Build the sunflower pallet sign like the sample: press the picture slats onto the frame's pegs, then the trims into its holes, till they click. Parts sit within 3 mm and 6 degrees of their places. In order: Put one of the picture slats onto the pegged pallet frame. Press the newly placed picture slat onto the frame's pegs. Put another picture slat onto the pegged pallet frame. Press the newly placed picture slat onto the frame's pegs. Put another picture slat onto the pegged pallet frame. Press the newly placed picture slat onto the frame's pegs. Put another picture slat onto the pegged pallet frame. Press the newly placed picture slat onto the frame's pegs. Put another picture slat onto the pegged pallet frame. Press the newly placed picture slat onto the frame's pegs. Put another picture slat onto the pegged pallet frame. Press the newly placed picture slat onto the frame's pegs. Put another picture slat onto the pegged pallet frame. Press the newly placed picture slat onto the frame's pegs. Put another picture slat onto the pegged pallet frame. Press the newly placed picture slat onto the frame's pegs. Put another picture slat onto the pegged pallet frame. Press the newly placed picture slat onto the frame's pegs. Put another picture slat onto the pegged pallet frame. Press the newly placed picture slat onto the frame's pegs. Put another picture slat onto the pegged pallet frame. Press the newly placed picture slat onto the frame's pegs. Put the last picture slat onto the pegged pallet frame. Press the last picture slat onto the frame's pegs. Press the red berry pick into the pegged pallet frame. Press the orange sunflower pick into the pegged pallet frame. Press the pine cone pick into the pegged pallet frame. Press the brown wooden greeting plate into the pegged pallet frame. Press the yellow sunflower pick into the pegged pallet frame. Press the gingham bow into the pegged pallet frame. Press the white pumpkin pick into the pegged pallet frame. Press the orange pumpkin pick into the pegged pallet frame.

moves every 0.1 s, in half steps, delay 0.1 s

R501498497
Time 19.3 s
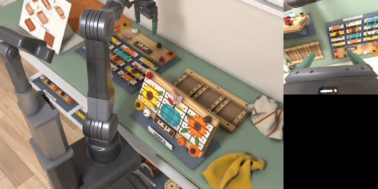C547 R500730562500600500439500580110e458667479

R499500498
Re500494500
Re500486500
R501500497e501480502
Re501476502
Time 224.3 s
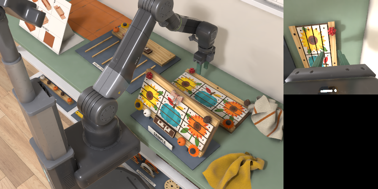C547 R564788555501600498571501571046e504669517

R419498572503502501500
R419498572
R419498572
R420498574
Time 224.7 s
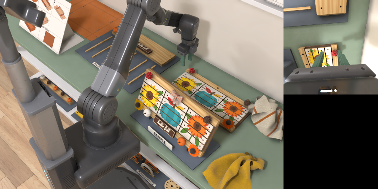C547 R546788571501600499572500570046e494669524

R420498574
R419498572
R417500571
R420500571
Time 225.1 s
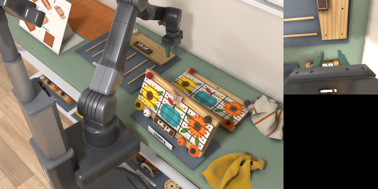C547 R528788587501600499572500570046e483671531

R420498571
R420498571
R420504571500502500500
R423510569
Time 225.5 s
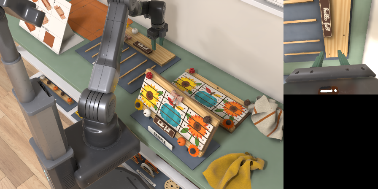C547 R511788603501600499572500570046e473676539

R436516555503500501500
R452520540503500501500
R467526527
R476530519
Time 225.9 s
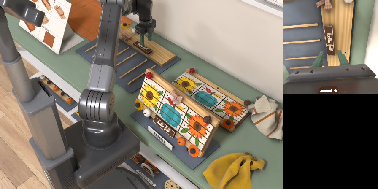C547 R498793615501600499572500569046e468682545

R488526508
R497518502
R500510500
R499504498
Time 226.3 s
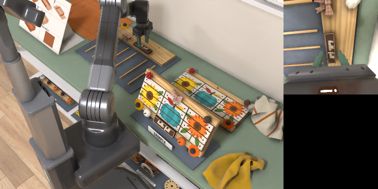C547 R496798617501600499572500569046e467685547

hold
hold
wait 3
R501498494
hold
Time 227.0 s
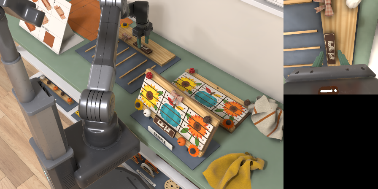C547 R496799617501600500572500569046e467685547

hold
R501498497
hold
R501500497
R501514497
R501526497500502500500
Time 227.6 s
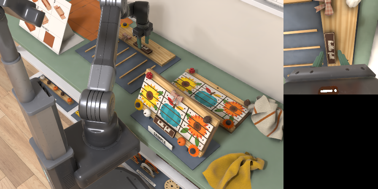C547 R496799617501600500572500569046e467686547

R501524497
R499514498
hold
hold
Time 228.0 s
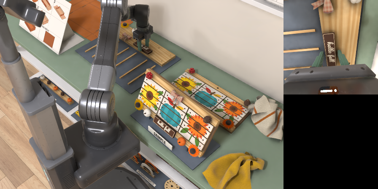C547 R496804617501600499573500569046e467688549

R501498497500500500460
R501498497500500500460
R501498497500500500460
R499498498500500500464
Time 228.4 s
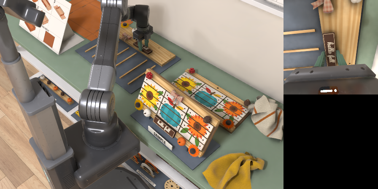C547 R496804616501600499573500569033e468688549

R499496498
R499484498
R501470497
R501458497
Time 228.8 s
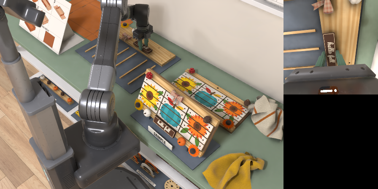C547 R496801617501600499573500569033e467687548

R499450496
R498450497
R499454498
R501472497
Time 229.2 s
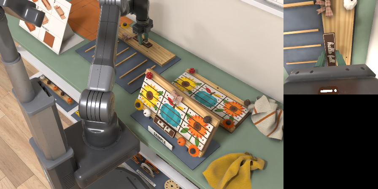C547 R496791616501600499573500569033e467681545

R501488497
hold
hold
R507484486
R517470469
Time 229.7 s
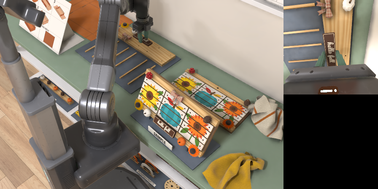C547 R497789616501600499573500569033e467680543

R531466445
R540474427
R548484414500498500500
R552492406
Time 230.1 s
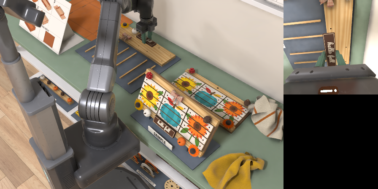C547 R504784604501600500573500569033e471670535

R554496405
R552498406
R552498406
R554498405
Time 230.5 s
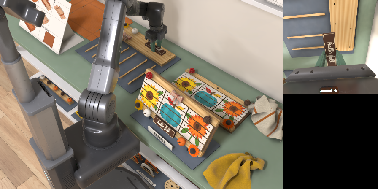C547 R516784584501600500572500569033e478663525

R554498405500498500500
R553498404
R551498405
R552498406
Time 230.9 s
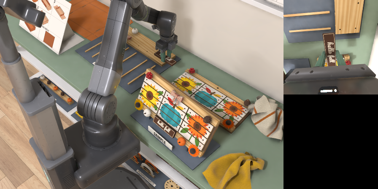C547 R528784564500600500571500570033e484657515

R554500405
R554498405
R552498406499498498500
R552498406
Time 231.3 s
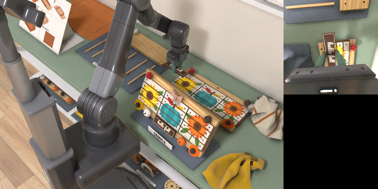C547 R540784544500600500571500570033e492655506

R552500406
R552500406
R552504409
R548510414
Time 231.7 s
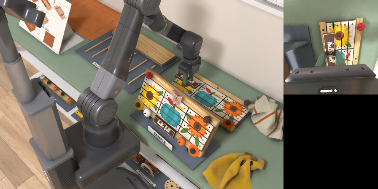C547 R552784524501600500571499571033e499654497

R539516430
R527518448500498500500
R519522463
R514528474
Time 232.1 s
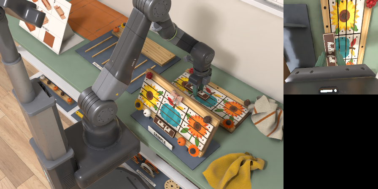C547 R560788510500600500570500571033e506656493

R508532483
R503534491
R501526497
R499518498
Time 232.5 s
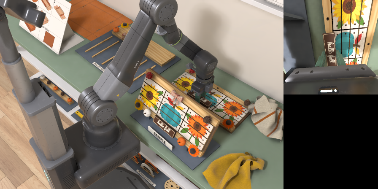C547 R562795507500600500570500571033e511660494

R497510499
R497506499
hold
hold
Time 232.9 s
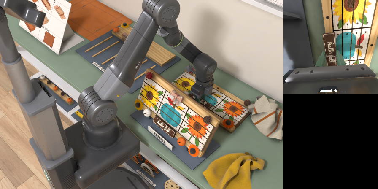C547 R561797507501600500570500571033e512661495

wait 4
R498500501
hold
R497498499
hold
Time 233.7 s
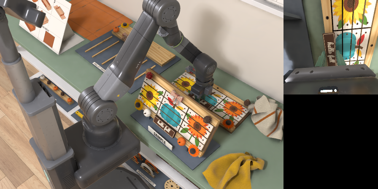C547 R561797507501600500570500571033e512661495

R497500499
R497506499
R499512498
R499512498
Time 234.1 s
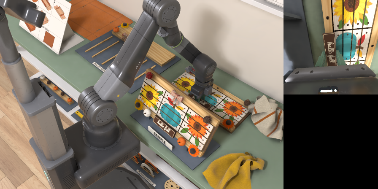C547 R561799507500600500570500571033e513662495

R500510500
R498508501
R497508499
R497506499
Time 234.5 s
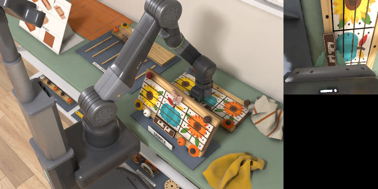C547 R561801507501600500570500571033e514663496

hold
hold
hold
R498504501
R498510501
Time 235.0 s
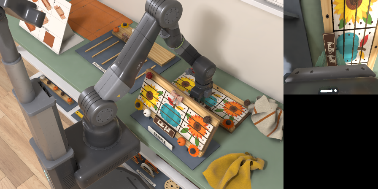C547 R561802507501600500570500571033e514664497

R497514499
R497516499500500500500
R497520499
R497522499
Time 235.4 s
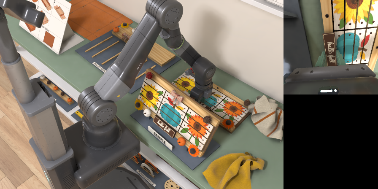C547 R561803507501600499570500571033e515664497

R497516499
R497504499
R497496499
R497490499
